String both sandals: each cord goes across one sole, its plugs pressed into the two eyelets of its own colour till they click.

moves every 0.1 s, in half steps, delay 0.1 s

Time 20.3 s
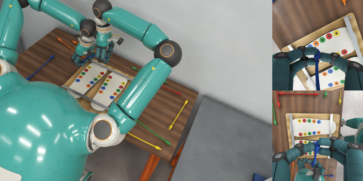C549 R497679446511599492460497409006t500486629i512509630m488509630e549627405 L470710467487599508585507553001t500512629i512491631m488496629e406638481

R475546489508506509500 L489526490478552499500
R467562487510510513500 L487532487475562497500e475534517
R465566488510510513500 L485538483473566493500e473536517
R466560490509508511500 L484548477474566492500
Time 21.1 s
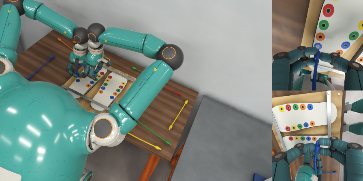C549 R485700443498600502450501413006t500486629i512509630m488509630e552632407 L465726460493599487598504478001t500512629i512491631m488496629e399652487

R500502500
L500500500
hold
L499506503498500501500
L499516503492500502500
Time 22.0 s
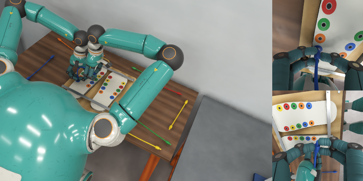C549 R485700443497600503450501414006t500486629i512509630m488509630e553633407 L465730459492598483597504477001t500512629i512491631m488496629e399656489

L502510499
L502512499
L502512499t500496499i500508496m500501499
Lt500496498i500508496m500502499
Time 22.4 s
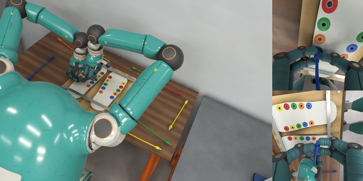C549 R485700443497600503450501414006t500486629i512509630m488509630e553633407 L465732459492598483597504477001t500512629i512492630m488496629e399657489

Lt500495498
hold
hold
Lt500498499i500504498m500500499
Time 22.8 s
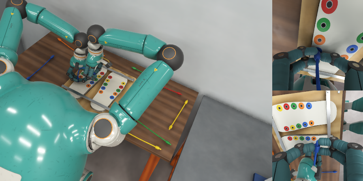C549 R485700443497600503450501414006t500486629i512509630m488509630e553633407 L465732459492598483597504477000t500512628i512492630m488497629e399657489

Lt500501500i500501500m500499500
Lt500502500i500499500m500498500
Lt500503500i500498500m500497500
Lt500503500i500497500m500497500
Lt500502500
L500502500t500499500m500498501
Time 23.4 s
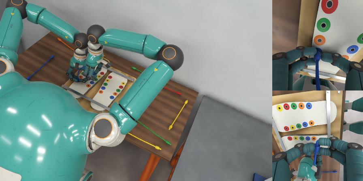C549 R485700443497600503450501414006t500486629i512509630m488509630e553633407 L465733459492598483597504477006t500515628i512489630m488495628e400657489

Lt500498500
L500496500502500499500i500499501
L501490502505500497500
L500480504515500493500
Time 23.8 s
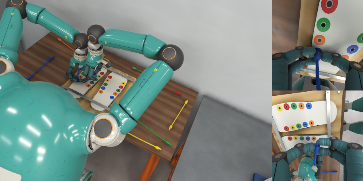C549 R485700443497600503450501414006t500486629i512509630m488509630e553633407 L465732459493598484597503477006t500514628i512488630m488493629e399657489

L499468505528500488500e488462488
L499470503526500489500i500501500e488460488
L500486500513500494500i500499500m500496500
L500498500503500498500t500500501m500495501
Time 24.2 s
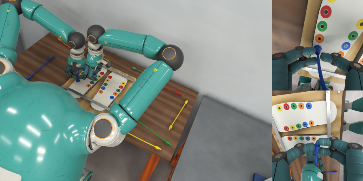C549 R485700443497600503450501414006t500486629i512509630m488509630e553633407 L465727460500600500597500477006t500514628i512488630m488493629e398651487

Lm500495501
hold
L500500500501500506500t500495500i500505500m500504500
L502500499503500517500m500504500
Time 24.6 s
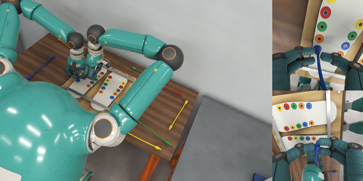C549 R485700443497600503450501414006t500486629i512509630m488509630e553633407 L465727460500600500597500477009t500514629i512487630m488488630e397650487

L502500499504500519500t500495500m500504500
Lt500496500i500505500m500504500
L500500500502500503500t500496500i500505500m500504500
Lt500496500i500505500m500504500
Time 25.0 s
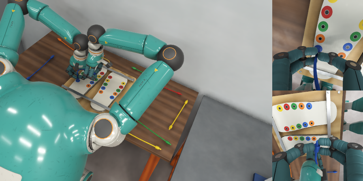C549 R485700443497600503450501414006t500486629i512509630m488509630e553633407 L465727460490599502597510477000t500508630i512493630m488493630e404650487

L500504500t500496500i500505500m500504500
L500510500t500496500i500505500m500505500
L502518499t500495500
L503524501t500499499i500502498m500502499
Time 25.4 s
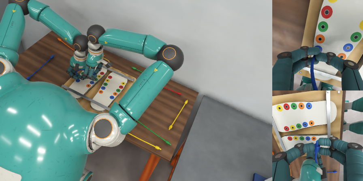C549 R485700443497600503450501414006t500486630i512509630m488509630e553633407 L465728460490599503597511477000t500504629i512497632m488496631e405650487

L503532501t500498498i500504497m500503497
Rt500506497i500496498 L500536500498500501500t500495497i500506496m500505496
L497532499m500505498
Lt500496501
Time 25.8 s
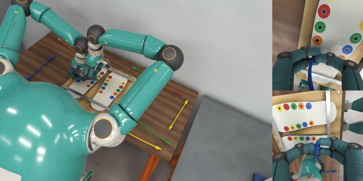C549 R485700442497600503450501414006t500486630i512509630m488509630e553633407 L467730460490599503597510477000t500502625i512498628m488497628e406652487

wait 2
L496514500t500498502i500503500m500503500
L496500500497500499500t500505504i500496502m500496502
L491488501497500490500t500512504i500489502m500489502
L487478501495500480500t500514504i500487502m500487502
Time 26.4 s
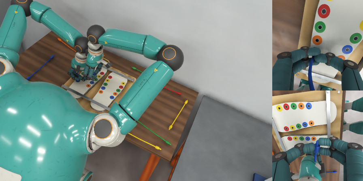C549 R485700443497600503450501414006t500486629i512509630m488509630e553633407 L466730460490599502597510477000t500503626i512497629m488497629e406652487

L491482501497500483500i500490501
hold
Lt500502500
hold
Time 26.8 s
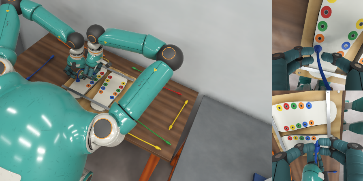C549 R485700443497600503450501414006t500486629i512509630m488509630e553633407 L465727460500600500597500477015t500517630i512485631m488484631e397651487

hold
L498492501t500503500i500497500m500497500
L500484504t500508501i500492500m500492500
L506476522t500507500e492486495
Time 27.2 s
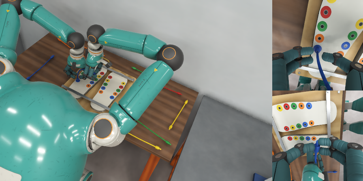C549 R485700443497600503450501414006t500486629i512509630m488509630e553633407 L465726460500600500597500477017t500518629i512484631m488483631e397651487

Ri500497499m500494496 L511468542t500505500e490484495
L512442547
R502502503500496500500 L507418543500504500500
R516506516499478498500 L488424535500526500500
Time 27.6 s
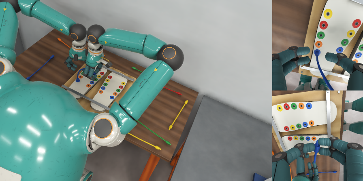C549 R485700443497600503450501414006t500486629i512509630m488509630e553632407 L467718467500600500597500477031t500525630i512477631m488476631e395648486

R531510533498458497500 L471444529500548500500
R539516549497442499500 L466472525500552500500
R537524554498434504500 L470492520501548502500
R520540556498434513500e512552521 L476502514501540502500e477504497
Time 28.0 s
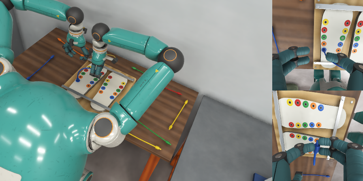C549 R490702449498600501476500403006t500486629i512509630m488509630e555638409 L462705474501600500587499451032t500525630i512476631m488476631e387646484

R500554554497436523500 L483502510500528500500e481500495
R483560550499444529500 L490500506500514500500
R477558547501452532500 L497500502
R478548537502462527500
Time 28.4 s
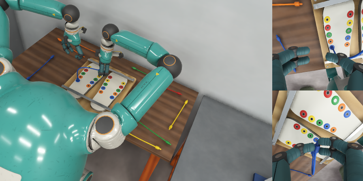C549 R491713461484599496522499403006t500486629i512509631m488508630e557652415 L458705477500600500574500433032t500525630i512476631m488476631e383647483

R483536526503472521500
R490518515503484512500
R498506504
hold
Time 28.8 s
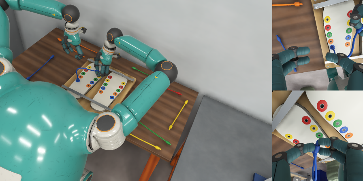C549 R487720467470595492543506410006t500486629i512509631m488508630e557662419 L458705477500600500574500433032t500525630i512476631m488476631e383647483

hold
R500500500502498499500t500505498m500496498 Lt500503500i500497500m500497500
R500498500502496499500t500502499i500499499m500499499 Lt500505500i500495500m500495500
Rt500499500i500501500m500501500
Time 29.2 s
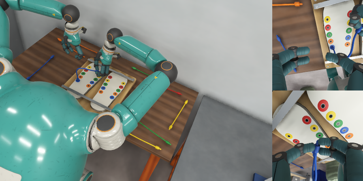C549 R487720467470595492544506410006t500486630i512509631m488509630e557662419 L458705476500600500574500433033t500526630i512476631m488475631e383647483

Rt500498500i500502500m500502500
Rt500496500i500503500m500503500
R503498501t500495500i500505500m500504500 L503500498499504498500
R519488505t500489501i500513500m500512500 L514500485495516491500
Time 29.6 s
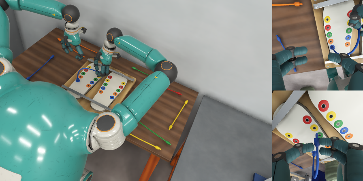C549 R487720467470595492545507411010t500484630i512511631m488511630e557662419 L458705476500600500574500433041t500530630i512472631m488471631e383647483

R540474508500502500500t500493500 L530500468490530483500
R560460499500508496500m500509501 L545500454488544472500
R571452483498512489500 L555500444487554463500
R573454458500518484500 L559500439489558458500
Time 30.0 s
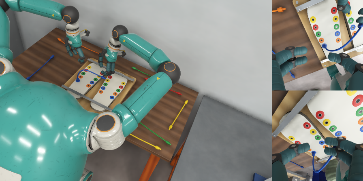C549 R495715468471596493542506410030t500475630i512523631m488522630e560660415 L464705470512599493558488419041t500530630i512471631m488471631e383649484

R570458437501522478500e538452435 L561498438494558455500e498526508
R567460429500522477500e533452431 L561498438497556453500e501526509
R561462431500522477500 L559500439501552451500e503530510
R553468437501520478500 L552510447503546454500
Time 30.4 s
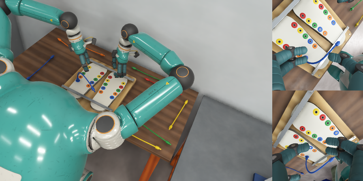C549 R511705456485599497529501404032t500475630i512524631m488524631e569650401 L478705456537590478511472405041t500530630i512471631m488471631e384655486

R545472447501516483500 L543520455504538460500
R535480460502512487500 L526532473502522476500
R526486473501510490500 L508538490
R514492485 L502526499
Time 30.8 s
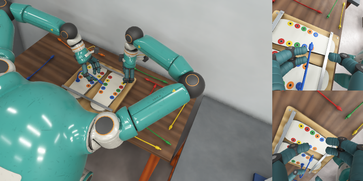C549 R522700444497600500516500401032t500475630i512524631m488524631e573645389 L488708447553578468477476405041t500530630i512471631m488471631e385663488

L500508500500500500500
hold
L498500501
hold
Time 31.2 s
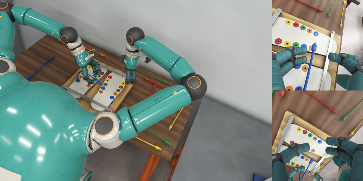C549 R524699443500600500514500401032t500475630i512524631m488524631e574645387 L488712446554578467477476406041t500530630i512471631m488471631e386665489

hold
hold
hold
hold
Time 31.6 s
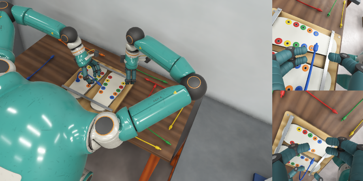C549 R524699443500600500514500401032t500475630i512524631m488524631e574645388 L488712447554578467477476406041t500530630i512471631m488471631e385665489

hold
hold
hold
L502502499499500498500t500498500i500501500m500501500
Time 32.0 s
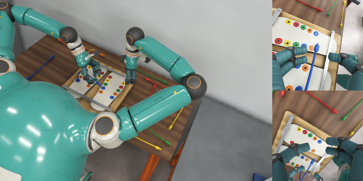C549 R523699443500600500514500401032t500475630i512524631m488524631e574645388 L488712447554578467477476406041t500530630i512471631m488471631e385665489

L505510497498498497500t500493500i500506500m500505500
L509518495496498493500
L512522493495498491500t500496500i500506500m500506500
L513522490496498493500t500498500i500506500m500506500
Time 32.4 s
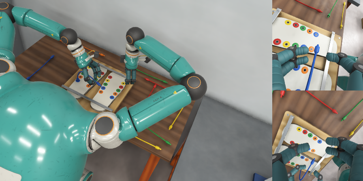C549 R523699443500600500514500401032t500475630i512524631m488524631e574645388 L490714446557575466477475406031t500524630i512476631m488475631e386668489

L511520491497498495500i500506500m500506500
L510516494498498497500t500498500i500506500m500506500
L509512495t500497500i500506500m500506500
L507508496t500496500i500506500m500506500
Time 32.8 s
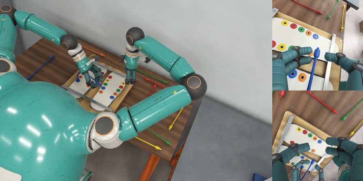C549 R523699443500600500514500401032t500475630i512524631m488524631e574645388 L492718444560573466478474406023t500523630i512482631m488481631e387670490

L503504498t500496500i500506500m500506500
Lt500496500i500506500m500506500
Lt500496500i500506500m500506500
Lt500495499i500506499m500506499
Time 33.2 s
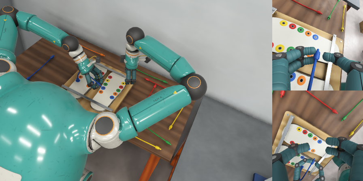C549 R523699443500600500514500401032t500475630i512524631m488524631e574645388 L493719444560573466478474406012t500518630i512489631m488488631e388671490

Lt500495499i500505499m500506499
Lt500500499i500501499m500501499
Lt500498498i500502498m500501498
Lt500495496i500504497m500503497
